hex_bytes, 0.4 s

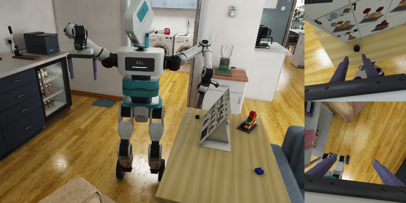R -393 418 1248, 0 100 0, -100 0 6, 128. L 377 692 1503, -10 99 13, -45 7 -89, 47. Base. Camera 812, 1 41 91, 100 -3 0

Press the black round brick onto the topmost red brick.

80080080080080080000085D843B397787A79BAA2F800800800
